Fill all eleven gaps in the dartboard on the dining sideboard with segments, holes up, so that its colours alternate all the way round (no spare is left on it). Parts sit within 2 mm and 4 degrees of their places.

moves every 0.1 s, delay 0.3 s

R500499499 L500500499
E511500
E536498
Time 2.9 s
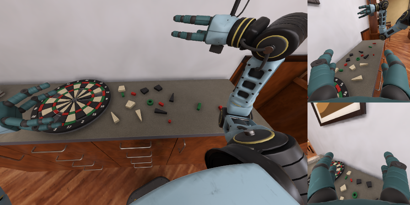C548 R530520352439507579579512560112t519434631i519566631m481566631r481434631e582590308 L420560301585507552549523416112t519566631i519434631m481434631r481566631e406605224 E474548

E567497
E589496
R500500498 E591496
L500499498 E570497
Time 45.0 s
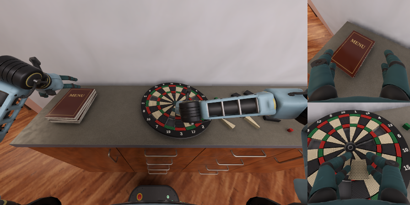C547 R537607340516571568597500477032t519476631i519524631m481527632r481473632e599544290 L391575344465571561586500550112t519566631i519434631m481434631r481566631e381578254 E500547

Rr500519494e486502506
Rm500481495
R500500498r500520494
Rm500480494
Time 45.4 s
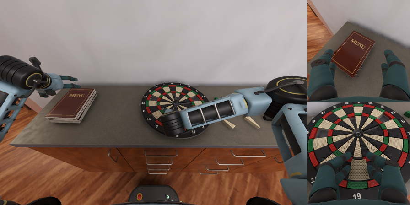C547 R525610330521572566595500470032t519476631i519524631m481527632r481473632e586547297 L391575344465571561586500550112t519566631i519434631m481434631r481566631e381578253 E500547

Rm500479494r500520494
Rr500521493
Rm500478493
Rr500522493
Rm500477493
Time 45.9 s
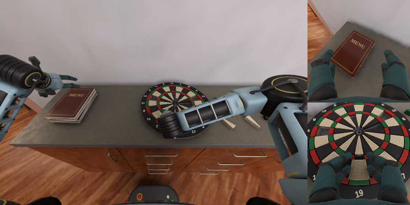C547 R524610329521572566595500470032t519476631i519524631m481527632r481473632e585546298 L391574344465571561587500550112t519566631i519434631m481434631r481566631e381578254 E500547

hold
Rm500476492r500523492
hold
R503500499m500475492r500524492
hold
Rm500474491r500525491
hold
Rm500473491
Rm500473490r500526491
Rm500472490
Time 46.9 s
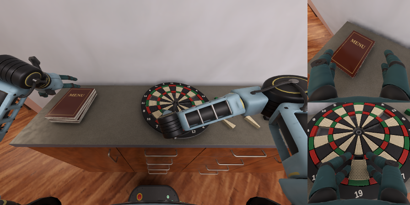C547 R524610329521572566595500470032t519476631i519524631m481527632r481474631e585546298 L391574344465571561587500550112t519566631i519434631m481434631r481566631e381578254 E500547

R501503500r500526490
R501508501499501501500m500471490r500527490
R501511501m500471489
R501509500r500528490
Rm500470489r500528489
Rm500470488
Rm500469488r500529489
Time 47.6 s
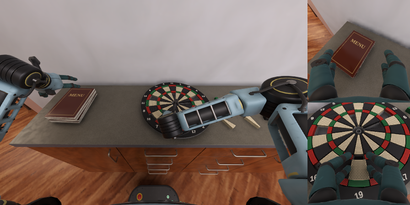C547 R524613330521572566595500469032t519476631i519524631m481527632r481474631e585547298 L391574344465571561587500550112t519566631i519434631m481434631r481566631e381578254 E500547

hold
Rr500530488
Rm500468487
hold
Rm500467487r500531488
hold
Rm500466486r500531487
Rt500493500i500506500m500472488r500526489
Rt500488500i500511500m500478491r500520492
Rm500479491r500519492
R501500499m500482492r500518493
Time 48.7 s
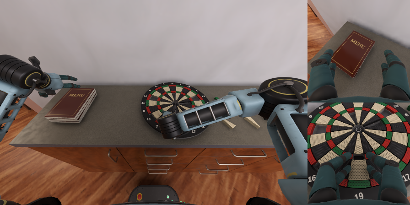C547 R524614330521573566595500469032t519476631i519524631m481527631r481474631e585548298 L391574344465571561587500550112t519566631i519434631m481434631r481566631e381578254 E500547

Rm500483494r500517494
Ri500502500m500485495r500515495
Rm500487496r500514495
Rm500488496r500513496
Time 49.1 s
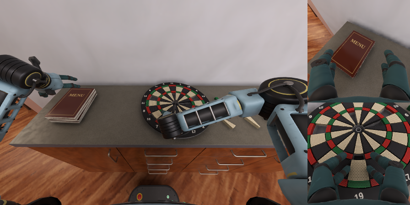C547 R524614330521573566595500469053t519465631i519534631m481526630r481472630e585548298 L391574344465571561587500550112t519566631i519434631m481434631r481566631e381578254 E500547

Rm500490497r500512497
Rm500491498r500510498
Rm500493498r500509498
Rm500494499r500507499
Rm500496499r500506499
Rm500497500r500504500
Rm500499500r500503500
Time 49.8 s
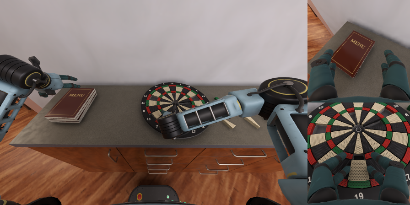C547 R524614330521573566595500469054t519465631i519535631m481527630r481472630e585548298 L391574344465571561587500550112t519566631i519434631m481434631r481566631e381578254 E500547

Rm500500501r500502501
Rm500501501r500500501
Rm500502501r500499501
Rm500502500r500497500
Rm500504500r500496500
Rm500505500r500494500
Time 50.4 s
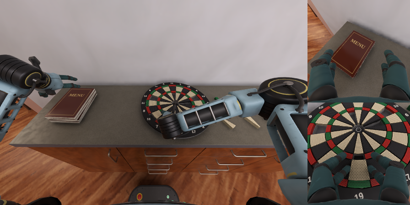C547 R524614330521573566595500469054t519465631i519535631m481530631r481471631e585548298 L391574344465571561587500550112t519566631i519434631m481434631r481566631e381578254 E500547

hold
Rt500498500i500502500m500504500r500495500
Rm500503500
hold
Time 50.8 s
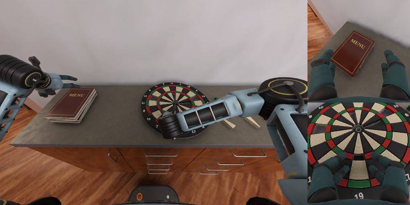C547 R524614330521573566595500469054t519465631i519535631m481533631r481467631e585548298 L391574344465571561587500550112t519566631i519434631m481434631r481566631e381578254 E500547

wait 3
R514490507500497500500t500505500i500495500m500495500r500505500
R529482515500494500500
R546481524500491500500t500505500i500495500m500495500r500505500
R555486529500489500500t500501500i500499500m500499500r500501500e561487459
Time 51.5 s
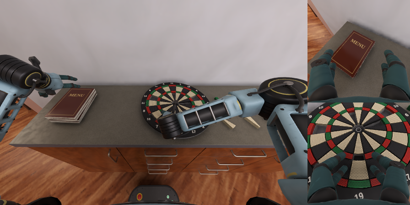C547 R524614330521573566595500469058t519463631i519537631m481537631r481463631e585548298 L391574344465571561587500550112t519566631i519434631m481434631r481566631e381578254 E500547

R560493532500488500500t500504499i500494499m500494499r500506499e559493453
R562496534501487500500t500502500i500497500m500498500r500502500e552498450
R562499534501487500500t500503500i500495500m500495500r500505500e546503449
R563499533500487500500t500500501i500500501m500500501r500500501e538505451
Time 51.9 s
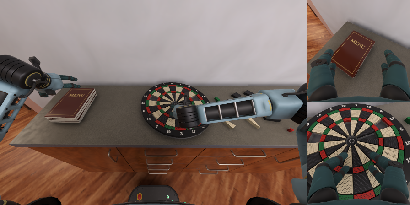C547 R538609338514573567598500479049t519468631i519532631m481532631r481468631e599544290 L391575344465571561587500550112t519566631i519434631m481434631r481566631e381578254 E500547

R563499533500487500500i500501500e529506457
R563499534500487500500
R562499534501486500500m500501500
R562499534501486500500e510509480
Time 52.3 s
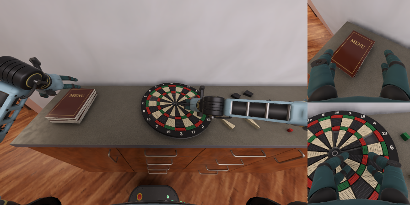C547 R559609350504573568600500494042t519470631i519529631m481529631r481471631e615545273 L391575344465571561587500550112t519566631i519434631m481434631r481566631e380578253 E500547

R562499534501487500500e505506489
R562500533500487500500
R561504533501487499500
R559508533501487499500
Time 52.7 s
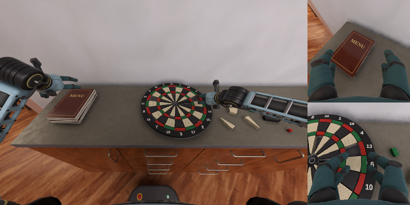C547 R579610362493573567600501510044t519470631i519530631m481530631r481470631e622547263 L391575344465571561587500550112t519566631i519434631m481434631r481566631e380578253 E500547

R552515529502488499500
R542520523501490500500
R529519515501492500500
R517514509
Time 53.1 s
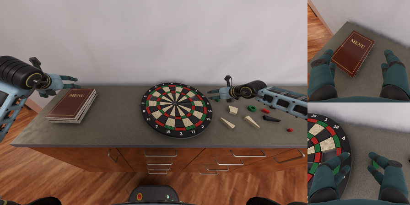C547 R599611373483574566597501524044t519470631i519530631m481530631r481470631e621548264 L391575344465571561587500550112t519566631i519434631m481434631r481566631e380578253 E500547

R507508504
hold
hold
hold
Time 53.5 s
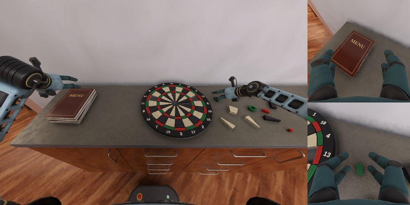C547 R608617379477573564595501533044t519470631i519530631m481530631r481470631e618553269 L391575344465571561587500550112t519566631i519434631m481434631r481566631e380578253 E500547

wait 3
R499498499
hold
hold
R499499498
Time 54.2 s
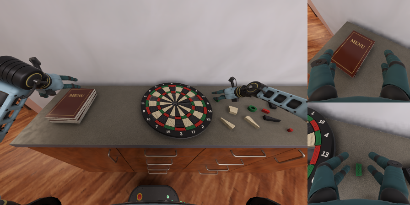C547 R609618379477573564594500533044t519470631i519530631m481530631r481470631e618554270 L391575344465571561587500550112t519566631i519434631m481434631r481566631e380578253 E500547

hold
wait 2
R500506498500499499500t500513500i500488500m500488500r500513500
R500512498
R499512498t500513500i500488500m500487500r500513500
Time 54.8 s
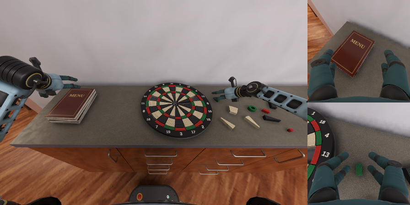C547 R609617379477573564594500533044t519470631i519530631m481530631r481470631e618554270 L391575344465571561587500550112t519566631i519434631m481434631r481566631e380578253 E500547

R499508498i500495500m500494500
Rt500504500i500495500m500494500r500505500
R500501498t500503499i500498499m500497499r500503499
Rt500506498i500492498m500492497r500508497
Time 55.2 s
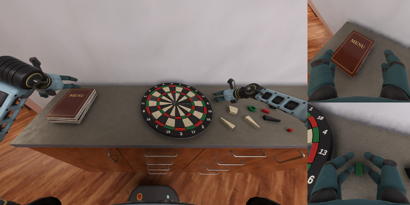C547 R608621379477573564594500534020t519483632i519519631m481518631r481483632e617555271 L391575344465571561587500550112t519566631i519434631m481434631r481566631e380578253 E500547

Rt500501499i500497500m500498499r500501499
Rt500499500m500498500r500501500
R500497499
R500488499
